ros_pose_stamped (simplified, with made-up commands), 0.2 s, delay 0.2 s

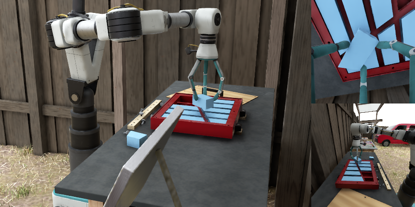R 586 -72 125, 1 -6 -100, 70 72 -3, 62, tips 0 -38 200, 31 20 199, -32 20 199. Base. Camera 883 -1421 521, -33 90 -30, 94 35 0
pose: {position: {x: 0.5859, y: -0.0715, z: 0.1246}, orientation: {x: 0.375, y: 0.927, z: -0.025, w: 0.016}}
gripper: {position: 0.0623}
thumb: {thumb_x: 0.0000, thumb_y: -0.0382, thumb_z: 0.1998}
index: {index_x: 0.0314, index_y: 0.0197, index_z: 0.1994}
middle: {middle_x: -0.0319, middle_y: 0.0196, middle_z: 0.1992}
base: {forward: 0.0000, left: 0.0000, turn_left: 0.000}

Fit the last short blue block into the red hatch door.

pose: {position: {x: 0.4922, y: 0.0407, z: 0.1219}, orientation: {x: 0.017, y: 0.999, z: -0.039, w: 0.002}}
gripper: {position: 0.0610}
thumb: {thumb_x: 0.0000, thumb_y: -0.0369, thumb_z: 0.1997}
index: {index_x: 0.0319, index_y: 0.0187, index_z: 0.1994}
middle: {middle_x: -0.0323, middle_y: 0.0185, middle_z: 0.1991}
base: {forward: 0.0001, left: -0.0001, turn_left: 0.000}
